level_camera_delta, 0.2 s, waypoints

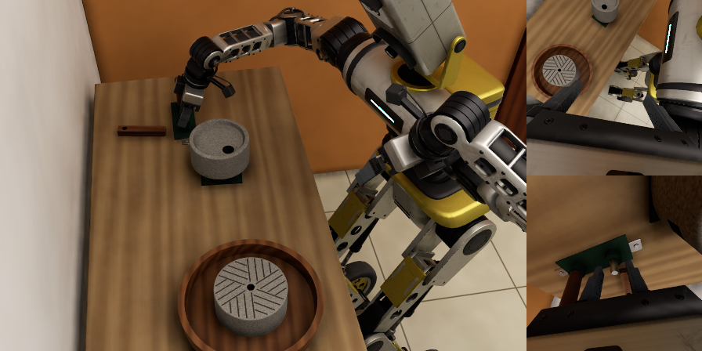R -202 1043 1205, -34 94 0, 0 0 -100, 40. L 217 727 718, -24 86 44, 88 0 48, 110. Base. Camera 1091, 0 72 69, 100 0 0

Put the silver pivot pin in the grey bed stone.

R500499499500500500460 B500500500
